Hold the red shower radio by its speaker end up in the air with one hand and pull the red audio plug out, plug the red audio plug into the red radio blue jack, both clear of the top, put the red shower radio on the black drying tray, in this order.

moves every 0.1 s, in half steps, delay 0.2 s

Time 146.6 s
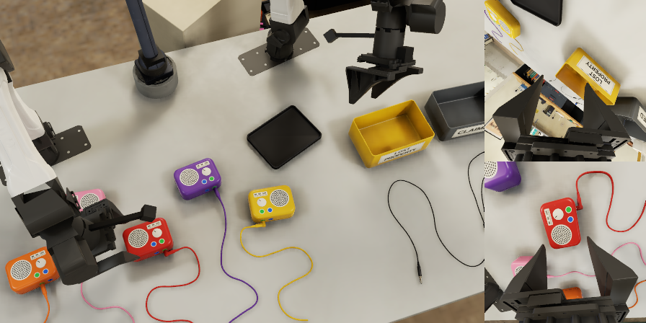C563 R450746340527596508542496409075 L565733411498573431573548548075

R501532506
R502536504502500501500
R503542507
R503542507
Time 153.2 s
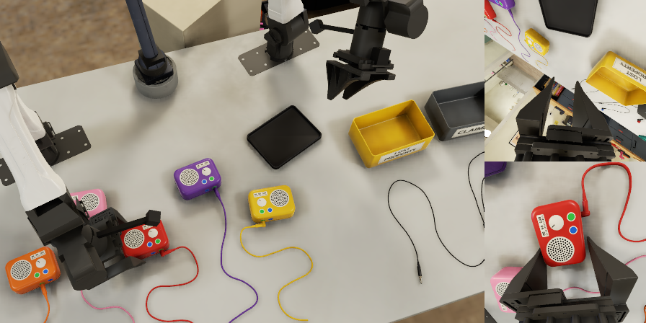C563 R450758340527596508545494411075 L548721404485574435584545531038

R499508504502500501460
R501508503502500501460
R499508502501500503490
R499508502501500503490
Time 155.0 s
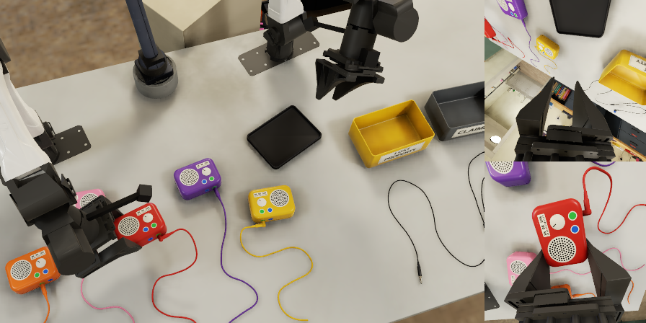C563 R450738339532595501554482418065 L541716400479576438587543523038

R516422498472470477500 L450464478502518497500
R522424500471470476500 L446462476502520497500
R526426501471470476500 L448462477504520498500
R533432505469470474500 L450464478505520496500
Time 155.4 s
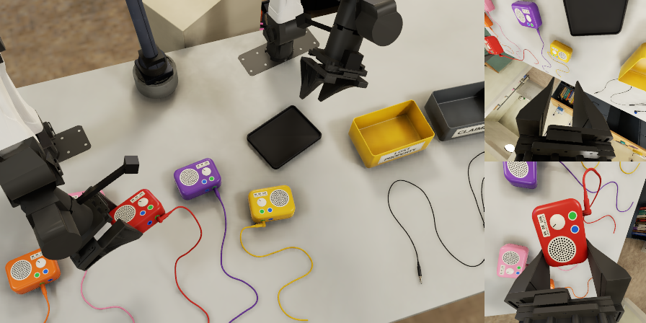C563 R452725340544589492567461437065 L530709395471577443591541510038

R538438508469470474500 L451466479503518495500
R544448517471468476500 L452466478502518497500
R546458521473468475500 L456468480504518498500
R551464525473468475500 L457470481504516498500
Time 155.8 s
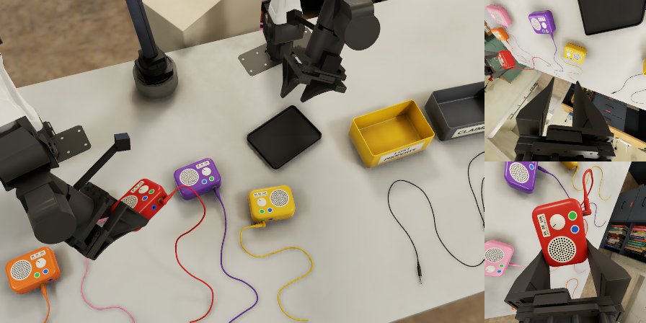C563 R456717341556582486572444458065 L520702391466578448592539498038

R552468527474468478500 L461470483502516497500
R555468530474468478500 L462472484502516497500
R558470529473468475500 L462474484502516497500
R560474528473468475500 L465478484502514497500
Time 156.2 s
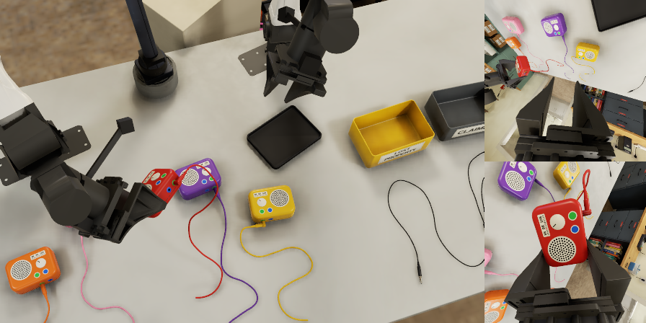C563 R465714345567573486571432482065 L513696387461579453592538488038

R560480526474468478500 L467478485502514497500
R559478527476468479500 L471482485502512497500
R560478528476468479500 L471486485502512497500
R558478529476470479500 L475494481499508497500
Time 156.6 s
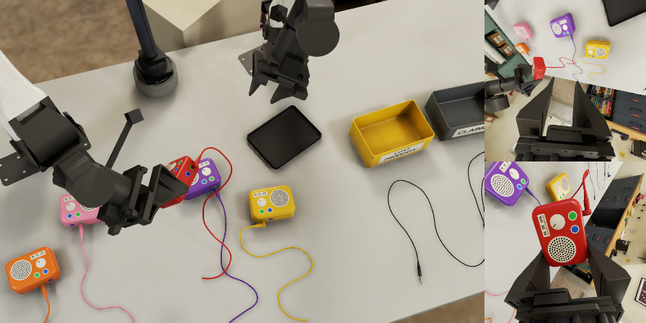C563 R474712349575564487565424504065 L507692385458580457591537481038

R554478527478472478500 L478502476499506497500
R549472523480474479500 L481512478
R549466521480474479500 L485520480503502499500
R544466517482478481500 L488520485
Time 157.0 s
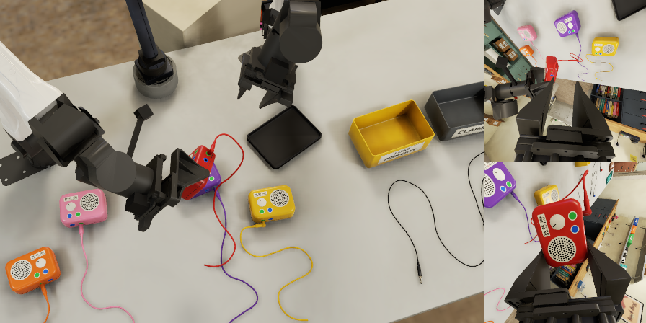C563 R484710354584554493554420528065 L502692381457581459590536476038

R543464515482480481500 L490522486
R537464513483482482500 L492520487
R533464512485484483500 L492520487
R528466509488488485500 L493518488
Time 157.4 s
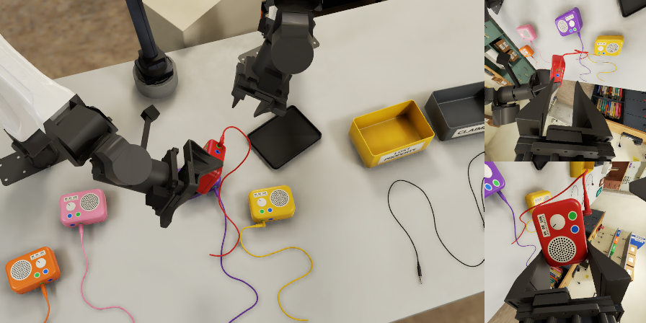C563 R489709356587549497546421540065 L500694379457580459590536476038

R524468507492490487500 L494514491
R520470506494492487500
hold
hold
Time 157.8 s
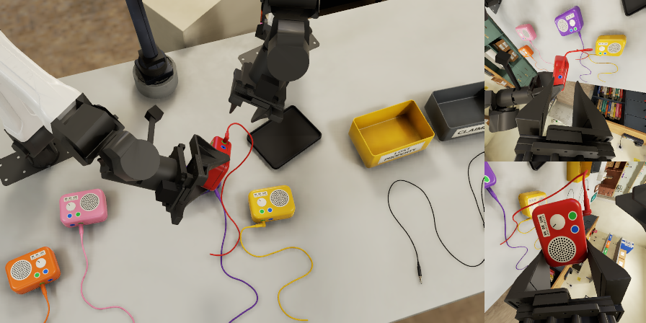C563 R492708358588547500541422546065 L499696377457581459590536476038

hold
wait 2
L496512488502498504500
L491516482501498510500
L481524478499500512500
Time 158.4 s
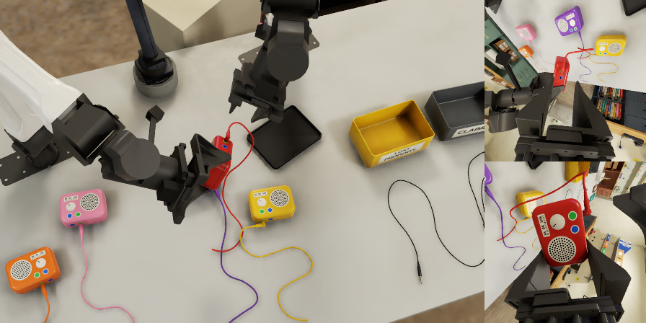C563 R493707358589546500540421547065 L499696377457580459590536476038

L477528480501502510500
L483530482
L484528484501500503486
L485528487
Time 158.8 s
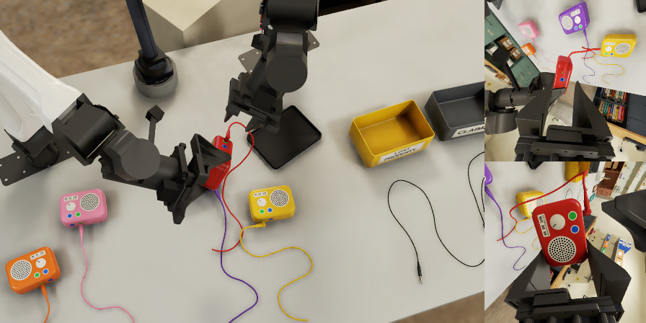C563 R493707358589546500540421547065 L496699374452578459588541476038

L487526491
L491522492
L493518493
L494514494
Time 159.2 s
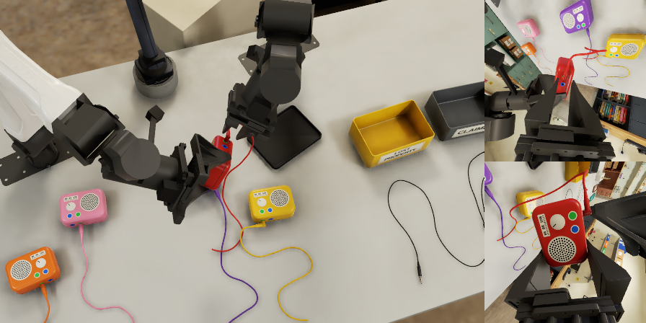C563 R493707358589546500540421547065 L494702372451577458587542475024

hold
hold
L495514497
L492516494503500499476
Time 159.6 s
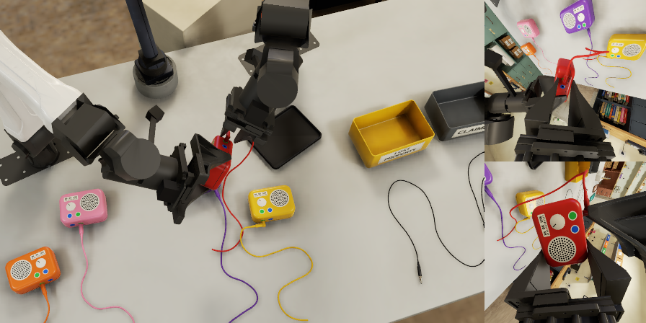C563 R493707358589546500540421547065 L493703371451577458587542475024

L492516494
L494512494
hold
hold
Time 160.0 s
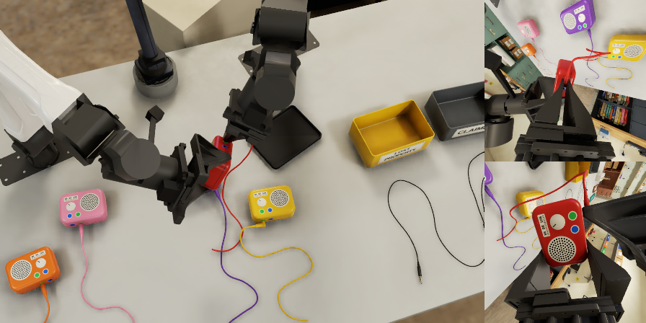C563 R492708357589546499541422547065 L493704371451577458587542475007

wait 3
R502500494496500499500 L502496501500498500500
R492524483494504508500 L506482509497498501500
R483548474493508517500 L508474513
R473570468492512526500 L508464520494498501500
R462592460493514536500 L510456524494496501500
R451612455492518545500 L514448529493496503500
R444622450491520549500 L515444532
R436630448489520553500 L515440532492496502500
R432636447489522555500 L515438534
R429640445488522557500 L515434534491496503500
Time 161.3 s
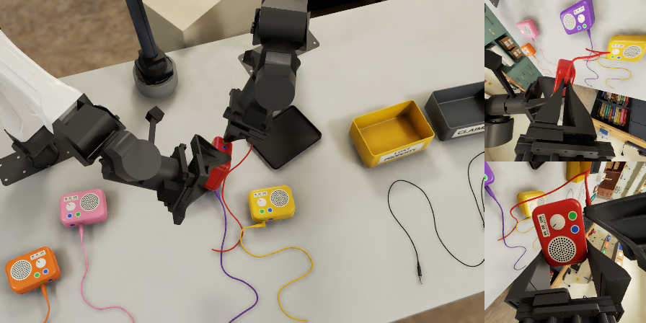C563 R492709356588548499543423547065 L493704371451577458587542476007

R426640445487522559500 L515434534
R429634448489522555500 L514436533
R451596462495518540500 L506448523491498503500
R498508499501502503500 L493480503496502502500
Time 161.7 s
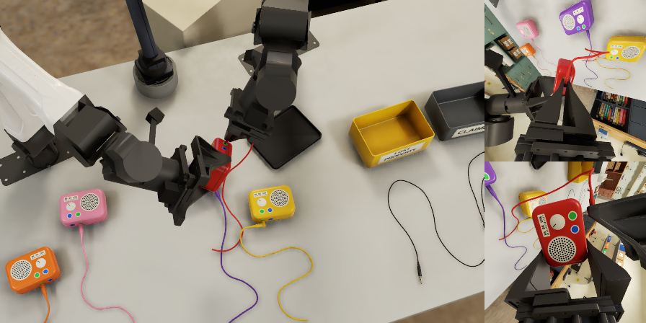C563 R491711356586550497545425548065 L494704372452577459588542477007

R533438520500490476500 L488512489
R543412526500486464500 L487524484504502501500
R537414525500488468500 L486524486
R524428514497492476500 L490520493504502501500
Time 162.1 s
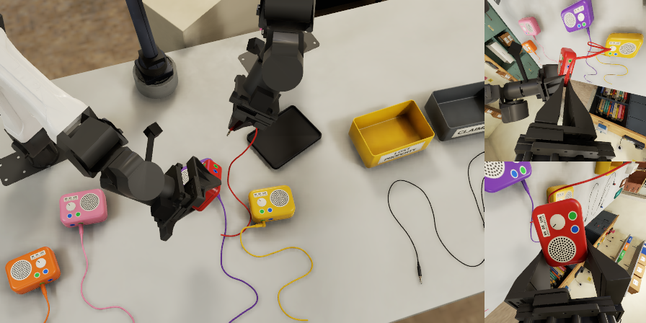C563 R488719354581558495554429545065 L494700373452575456588542476007

L495514497
hold
R512460503
L497508498
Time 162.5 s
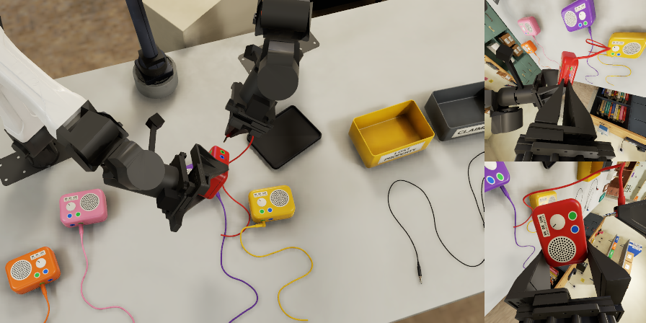C563 R491713356585552498547425546065 L493702372451576457587542475007

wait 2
L503506492502502504500
L510506485503504509500
L511506481504506512500
L512502479502504511500
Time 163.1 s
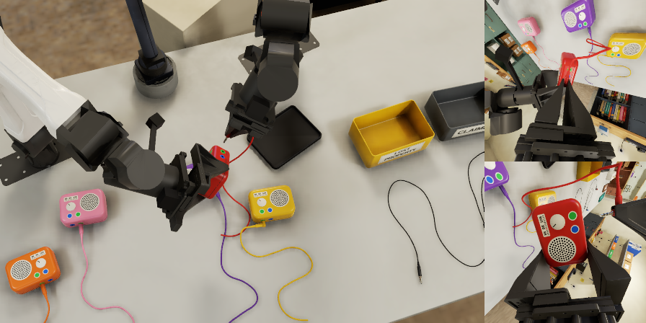C563 R491713356585552498547425546065 L494702371450575458587543475007

L504504486
L496508492501502503500
L494510494
hold
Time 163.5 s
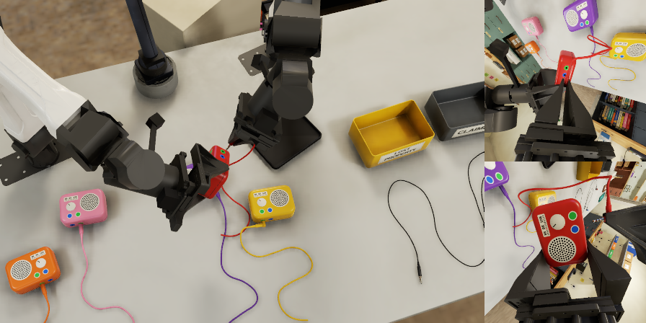C563 R491713356585552498547425546065 L495704369445573460584548474007

hold
L497510498
hold
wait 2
L493512496
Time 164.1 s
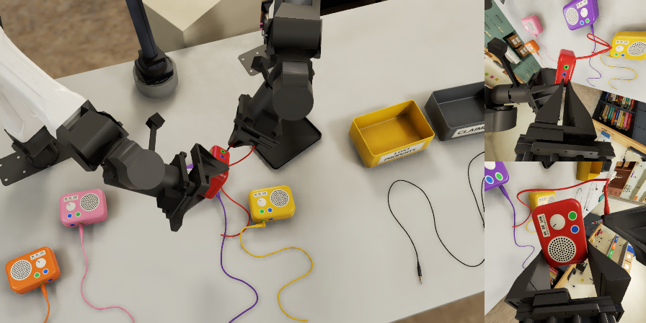C563 R491713356585552498547425546065 L495704368445573460584548474007

L490516493502502501500
L492518494
L492516497502502501500
hold
hold
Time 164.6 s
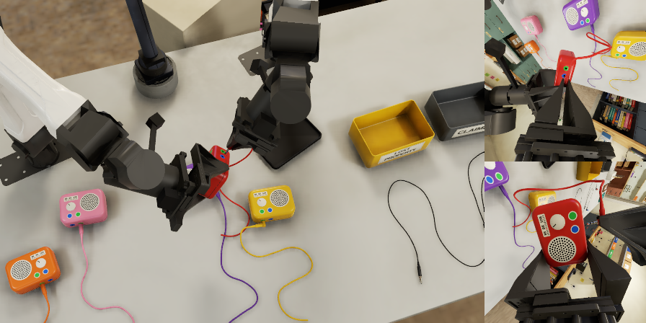C563 R491713356585552498547425546065 L494705368445573460583548473007

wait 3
L492506497502502501500
L491506496
L493506496499502502500
L494504494
L494504494
